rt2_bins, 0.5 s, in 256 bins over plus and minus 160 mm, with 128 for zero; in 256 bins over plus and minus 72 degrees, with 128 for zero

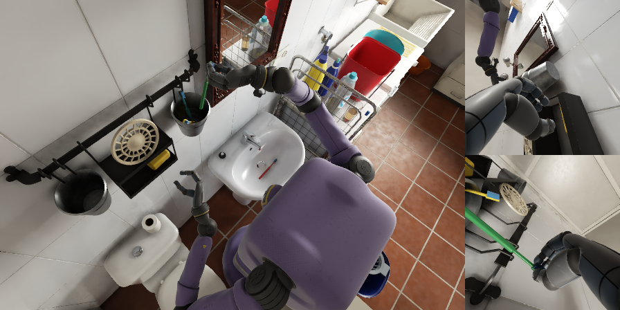R 535 -26 1649, 99 13 5, -14 97 22, 5, tips 17 29 105, 26 49 106, 7 49 106. L 478 193 1311, 94 25 22, -14 89 -44, 26, tips 17 -19 106, 26 -61 106, 7 -61 106. Camera 153 354 2173, 27 -37 -89, -73 -68 7

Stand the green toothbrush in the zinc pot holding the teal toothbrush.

0 144 129 76 128 134 129 255 128 128 128 128 128 128 128 128 128 128 128 128 128 128 128 176 128 128 128 128 128 128 128 128 128
